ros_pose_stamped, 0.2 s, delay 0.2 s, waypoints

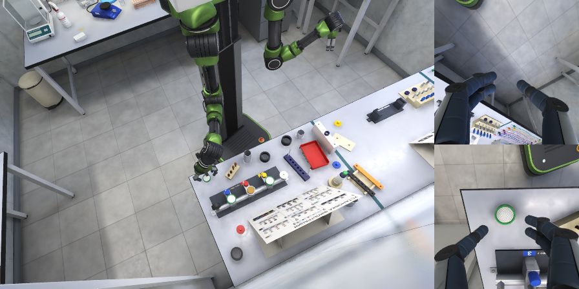R 312 -500 55, 0 0 -100, 22 98 0, 62, tips 0 -40 145, 12 39 147, -12 39 147. L 252 552 207, 9 18 -98, -51 86 11, 34, tips 0 26 145, 12 -25 146, -12 -25 146. Base. Camera 771 -664 1218, -42 25 -87, 66 75 -10
right_pose: {position: {x: 0.3115, y: -0.4998, z: 0.0551}, orientation: {x: 0.111, y: 0.994, z: 0.001, w: 0.000}}
right_gripper: {position: 0.0622}
right_thumb: {thumb_x: 0.0000, thumb_y: -0.0403, thumb_z: 0.1451}
right_index: {index_x: 0.0115, index_y: 0.0389, index_z: 0.1467}
right_middle: {middle_x: -0.0115, middle_y: 0.0391, middle_z: 0.1467}
left_pose: {position: {x: 0.2519, y: 0.5523, z: 0.2069}, orientation: {x: -0.258, y: 0.961, z: 0.075, w: 0.067}}
left_gripper: {position: 0.0341}
left_thumb: {thumb_x: 0.0000, thumb_y: 0.0260, thumb_z: 0.1454}
left_index: {index_x: 0.0115, index_y: -0.0250, index_z: 0.1464}
left_middle: {middle_x: -0.0115, middle_y: -0.0255, middle_z: 0.1461}
base: {forward: 0.0000, left: 0.0000, turn_left: 0.000}

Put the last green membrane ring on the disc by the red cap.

right_pose: {position: {x: 0.3019, y: -0.4998, z: 0.0367}, orientation: {x: 0.148, y: 0.989, z: 0.000, w: 0.000}}
right_gripper: {position: 0.0624}
right_thumb: {thumb_x: 0.0000, thumb_y: -0.0406, thumb_z: 0.1451}
right_index: {index_x: 0.0115, index_y: 0.0396, index_z: 0.1467}
right_middle: {middle_x: -0.0115, middle_y: 0.0393, middle_z: 0.1468}
left_pose: {position: {x: 0.2522, y: 0.5517, z: 0.2071}, orientation: {x: -0.258, y: 0.961, z: 0.073, w: 0.068}}
left_gripper: {position: 0.0333}
left_thumb: {thumb_x: 0.0000, thumb_y: 0.0258, thumb_z: 0.1452}
left_index: {index_x: 0.0115, index_y: -0.0257, index_z: 0.1461}
left_middle: {middle_x: -0.0115, middle_y: -0.0254, middle_z: 0.1461}
base: {forward: -0.0004, left: -0.0003, turn_left: 0.001}
